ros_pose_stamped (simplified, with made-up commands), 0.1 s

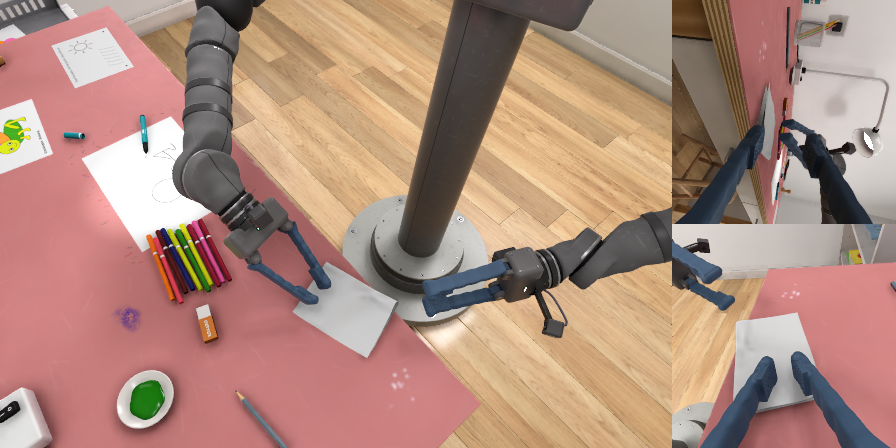R 598 -21 44, 7 82 -57, 100 -8 0, 18. L 513 152 55, 68 -71 -16, 7 -15 99, 45. Camera 842 165 696, -48 -29 -83, -53 85 1
right_pose: {position: {x: 0.5976, y: -0.0211, z: 0.0438}, orientation: {x: -0.653, y: -0.599, z: -0.340, w: 0.315}}
right_gripper: {position: 0.0178}
left_pose: {position: {x: 0.5133, y: 0.1519, z: 0.0552}, orientation: {x: 0.713, y: 0.266, z: 0.257, w: 0.596}}
left_gripper: {position: 0.0454}

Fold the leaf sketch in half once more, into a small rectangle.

right_pose: {position: {x: 0.6060, y: -0.0349, z: 0.0204}, orientation: {x: -0.632, y: -0.610, z: -0.344, w: 0.332}}
left_pose: {position: {x: 0.4917, y: 0.1456, z: 0.0501}, orientation: {x: 0.678, y: 0.312, z: 0.308, w: 0.590}}
